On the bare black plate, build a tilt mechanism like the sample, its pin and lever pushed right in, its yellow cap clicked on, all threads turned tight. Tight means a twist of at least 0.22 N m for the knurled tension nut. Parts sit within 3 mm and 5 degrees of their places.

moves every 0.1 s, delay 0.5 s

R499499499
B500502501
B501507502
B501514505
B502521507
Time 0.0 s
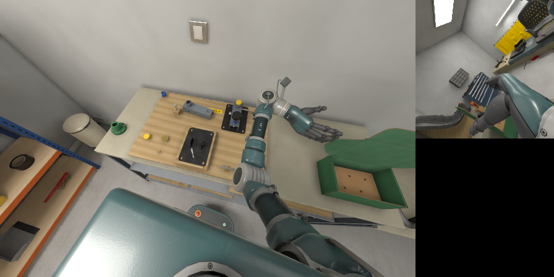C560 R607593323600499494494497400096t515488623i521606624m504606625r487607622l472604602e536612276 E520560

B503528510
R497499500 B504534512
B504540514
B504546516
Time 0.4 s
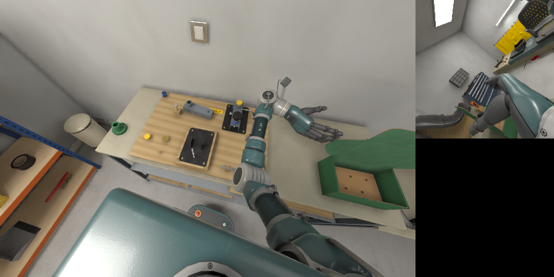C560 R607593323600499494494497400096t515488623i521606624m504606625r487607622l472604602e535612276 E520560

B504551518
B504555520
B505559521
B506563522
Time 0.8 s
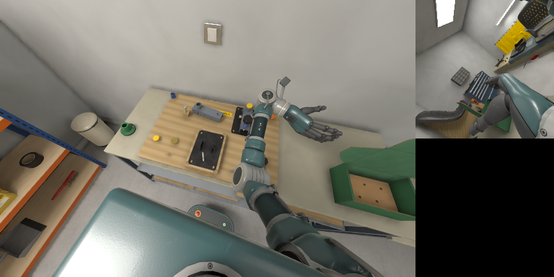C560 R606593323600499494494497400096t515488623i521606624m504606625r487607622l472604602e535612276 E520560

B506565523
B505567524
B505569524
B506570525
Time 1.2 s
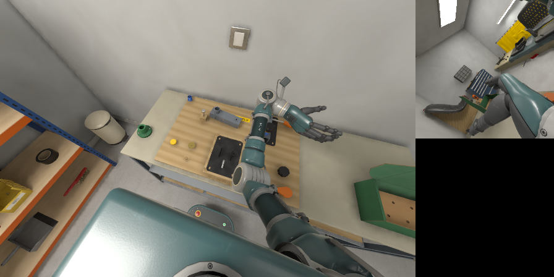C560 R606593323600499494494497400096t515488623i521606624m504606625r487607622l472604602e536612276 E520560

B506570525
B506569525
B506568523
B506566523
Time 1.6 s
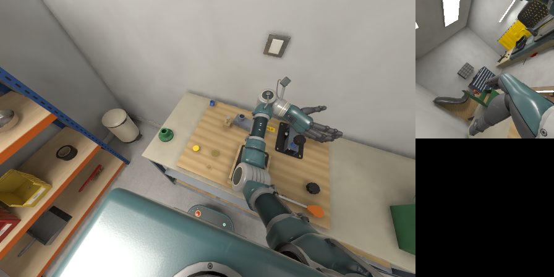C560 R607593323600499494494497400096t515488623i521606624m504606625r487607622l472604602e536612275 E520560

B505563522
B505559521
B505555520
B505551518
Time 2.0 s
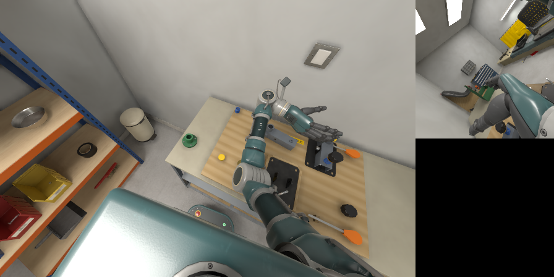C560 R607593323600499494494497400096t515488623i521606624m504606625r487607622l472604602e536612275 E520560

B504546516
B503541514
B503535513
B503528510
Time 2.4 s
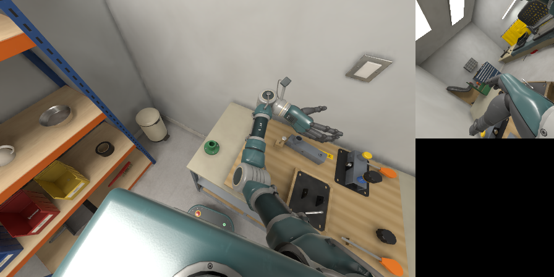C560 R607593323600499494494497400096t515488623i521606624m504606625r487607622l472604602e537612275 E520560

B502521507
B501514505
B501508503
hold
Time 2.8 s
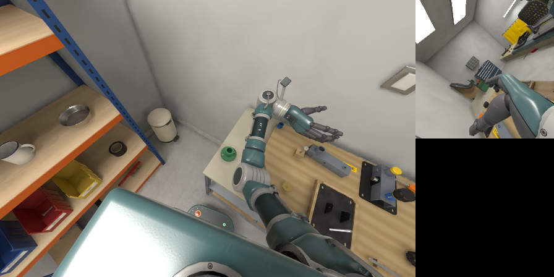C560 R607593323600499494494497400096t515488623i521606624m504606625r487607622l472604602e537612275 E520560

hold
hold
hold
hold
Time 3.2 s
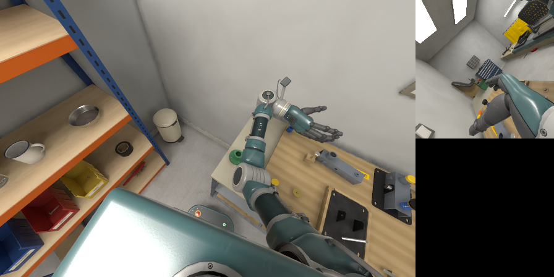C560 R607593323600499494494497400096t515488623i521606624m504606625r487607622l472604602e537612275 E520560

hold
E494499
E476497
E448494
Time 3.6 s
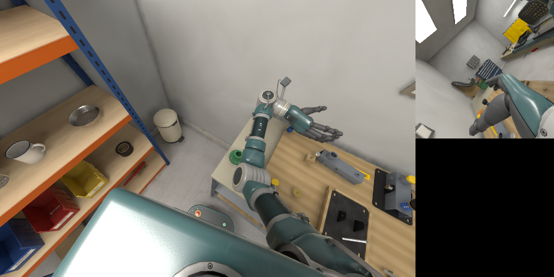C560 R607593323600499494494497400096t515488623i521606624m504606625r487607622l472604602e536612276 E520560

E416490
E387486
E363482
E346480
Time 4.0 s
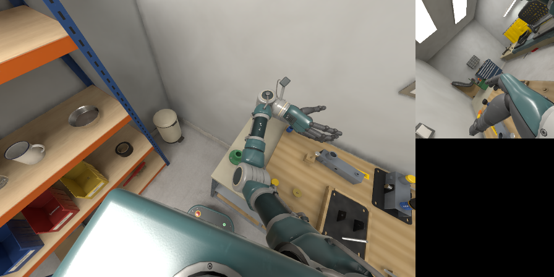C559 R602593328600499499499497400096t515488623i521606624m504606625r487607622l472604602e534612277 E517559

E338479
E338480
E348481
E367484
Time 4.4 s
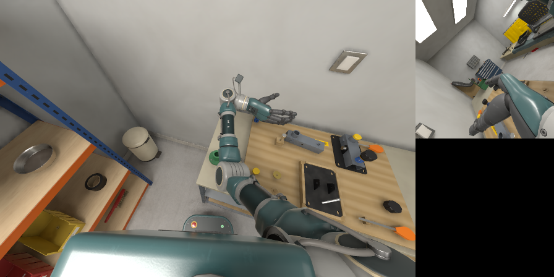C557 R557594358593499537537497407096t515488623i521606624m504606625r487607622l472604602e514613285 E494557

E392487
E424491
hold
hold
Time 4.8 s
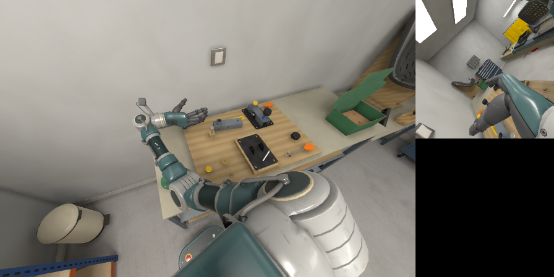C552 R465595363548499588587497452096t515488623i521606624m504606625r487607622l472604602e477615279 E455552

hold
hold
hold
hold
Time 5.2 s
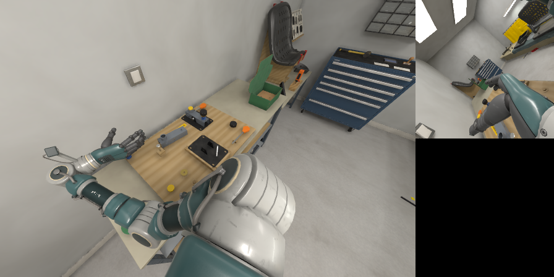C549 R417596338512499599599497488096t515488623i521606624m504606625r487607622l472604602e460616265 E433549

hold
R502502502499498498500t500504501i500497501m500496500r500496500l500497502
R504505506497495494500i500495501m500495500r500495500e512510506
R508510512495490490500t500504501m500495500r500495500l500497502e524520513
R511515518493486486500t500503501m500499500r500496500l500497502e535525520
R512518522492484483500t500511502i500496501m500498500e542525525
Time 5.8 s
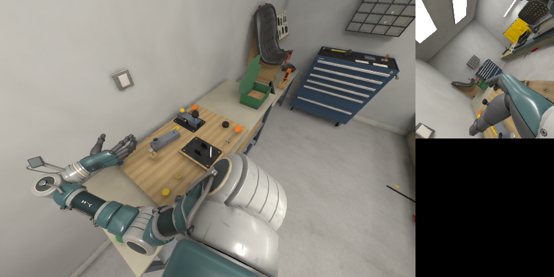C549 R414596336509499600599497491096t515488623i521606624m504606625r487607622l472604602e459616264 E432549

R511518523491483482500t500502500i500498500m500498500e544522530
R510518523491482481500t500506501i500496501e545519529
R510518523491482481500t500516501i500491501m500494500e545514530
R511518523491483482500t500501500i500499500m500499500e545509535
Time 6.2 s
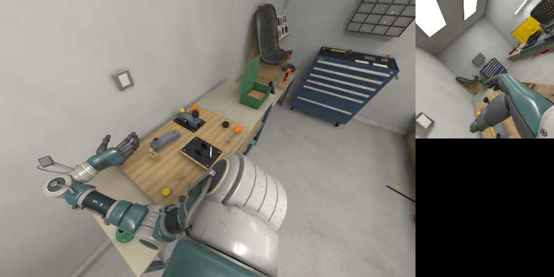C549 R417602343494508600598480508092t515494625i521600625m504601625r488600622l472599605e469623269 E432549

R511518524491483482500t500505500i500497500m500497500e544505534
R510518524490482481500t500488498i500506499m500502500e542502526
R510518524490482481500e539499521
R510517523491483482500e537496522
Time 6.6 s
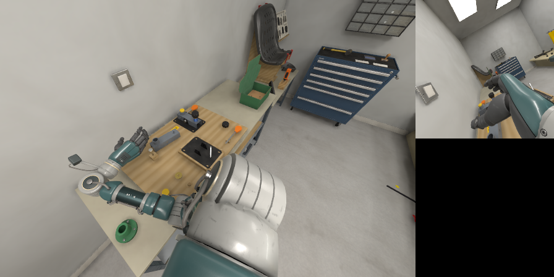C549 R420610352475523594586460532078t515503626i521594627m504598625r488599622l472598606e488631281 E432549

R509518524491483482500
R509518525491483482500
R509518525491482482500
R509517524491482481500
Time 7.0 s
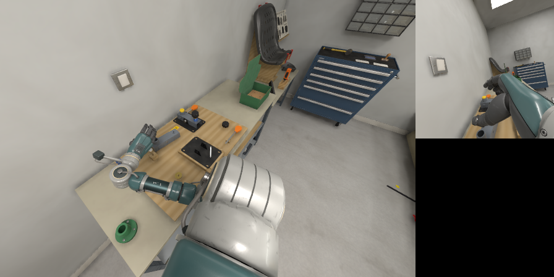C549 R423619362462545581561446558084t515498625i521597626m504598625r488599622l472598606e506633292 E432549

R508517524491483481500
R508518525490483482500e523474538
R507519525490483482500e521469540
R508519525490483482500
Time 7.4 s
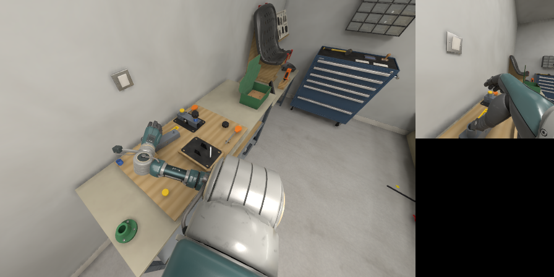C549 R427628373458565563528443577088t515496624i521598626m504598625r488599622l472598606e520629303 E432549

R507519524490482481500
R507518524491482481500
R507518524491483482500
R507519524490483482500
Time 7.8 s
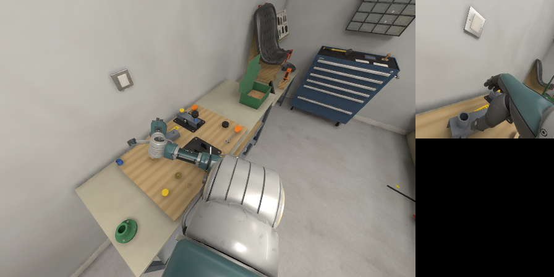C549 R430637383465583543492452587088t515495624i521598626m504598625r488599622l472598606e530618318 E432549

R507519524490483482500
R506517522492485484500
R505514518493487487500
R504509511495491491500
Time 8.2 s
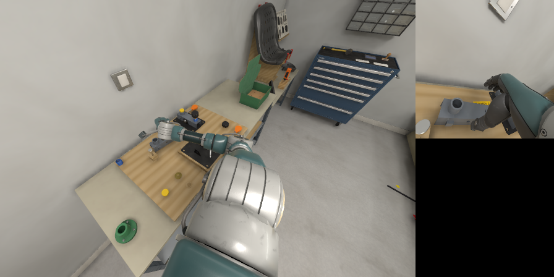C549 R433646393482595523458471586088t515495624i521598626m504598625r488599622l472598606e532603332 E432549

R503505506497494494500
hold
hold
hold
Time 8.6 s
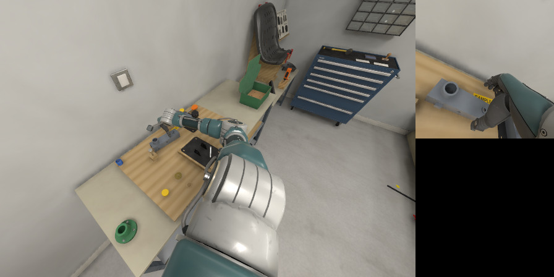C549 R436654402501600509436494576088t515495624i521598626m504598625r488599622l472598606e524594339 E432549

hold
hold
hold
hold
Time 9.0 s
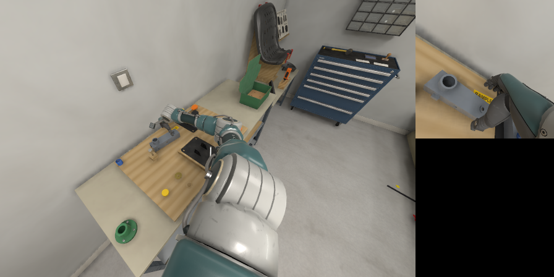C549 R437656404506600506431500573088t515495624i521598626m504598625r488599622l472598606e521594340 E432549

R501498498
hold
R501498498
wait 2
R501502498t500502500i500498500m500497500r500498500l500497501
R500507498t500505500i500496500m500495500r500495500l500495502
R500512498i500496500m500495500l500495502
R499515498t500504500i500496500m500495500r500495500l500494501
R499517498t500504500i500496500m500495500r500495500l500495500
R499518498500500500500t500504500i500496500m500495500r500495500l500498500
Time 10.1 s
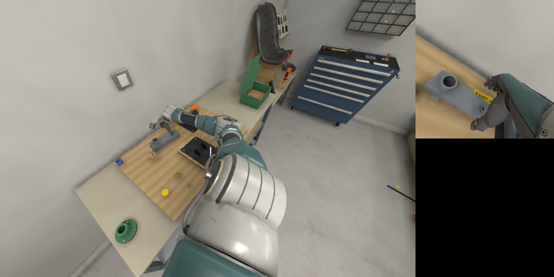C549 R437655404506600506432500573088t515496624i521598626m504598625r488599622l472597606e522594340 E432549

R500517498t500504500i500496500m500495500r500495500l499502499
R500515498t500504500i500496500m500495500r500495500l499503498
R501511498t500504500i500496500m500495500r500495500l499503498
R501507499t500504500i500496500m500495500r500495500l499506498
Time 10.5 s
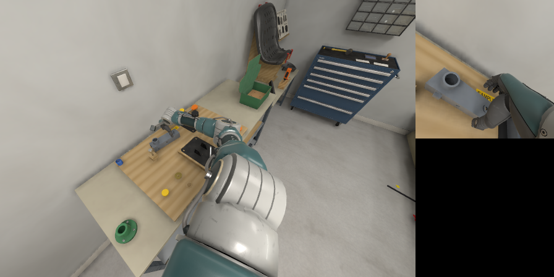C549 R437661404506600506432500573076t515501625i521593626m504591625r488593622l473586610e519597339 E432549

Rt500504500i500496500m500495500r500495500l499508498
Rt500504500i500496500m500495500r500495500
Rt500504500i500496500m500501500r500495500
Rt500504500i500495500m500501500r500495500
